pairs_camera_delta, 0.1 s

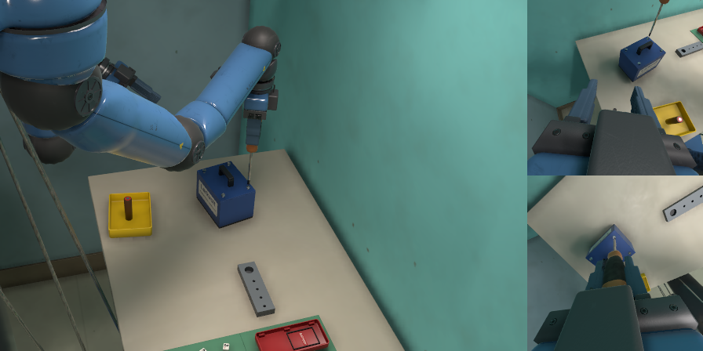R -24 -92 1422, -9 78 63, -4 62 -78, 30. L -277 -170 1547, 77 55 32, -20 68 -71, 55. Base. Camera 1076, 9 -77 -63

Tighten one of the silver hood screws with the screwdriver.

R: position x=+0 y=+0 z=+0 rotation rx=+2.4 ry=-21.3 rz=-17.3 grip=-30 | L: position x=+0 y=+0 z=+0 | base forward=+0 left=+0 turn_left=+0.0
